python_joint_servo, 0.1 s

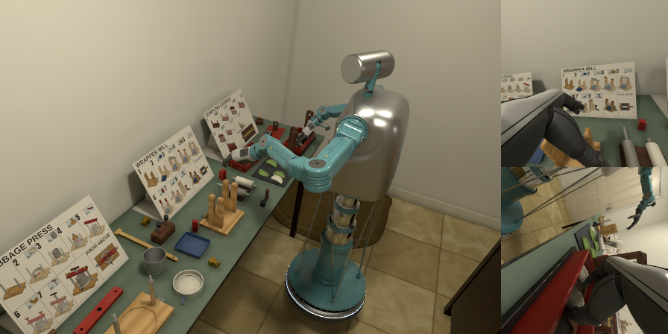R joints -2 60 -18 89 115 -43 -123, 404 -367 46, 53 6 -84, 4 99 10, 25, tips 15 19 125, 15 75 125, 7 43 74. L joints 15 90 -21 128 50 -47 94, 449 346 276, 25 -44 -87, -87 -49 0, 96, tips 15 12 123, 21 -106 124, 4 -106 125. Torso joints 404. Base. Camera -128 1557 1175, 33 -76 -56, -90 -44 7
right.servo_j([-0.035, 1.049, -0.309, 1.557, 2.003, -0.756, -2.142])
right.gripper.move(0.025)
right.move_thumb(0.015, 0.019, 0.125)
right.move_index(0.015, 0.075, 0.125)
right.move_middle(0.007, 0.043, 0.074)
left.servo_j([0.260, 1.563, -0.368, 2.240, 0.867, -0.828, 1.645])
left.gripper.move(0.096)
left.move_thumb(0.015, 0.012, 0.123)
left.move_index(0.021, -0.106, 0.124)
left.move_middle(0.004, -0.106, 0.125)
torso.move(0.404)
base.move(0.000, 0.000, 0.000)

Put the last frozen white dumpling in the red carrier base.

right.servo_j([-0.027, 1.027, -0.296, 1.529, 2.033, -0.791, -2.167])
right.move_thumb(0.015, 0.020, 0.124)
right.move_index(0.015, 0.076, 0.125)
right.move_middle(0.007, 0.043, 0.073)
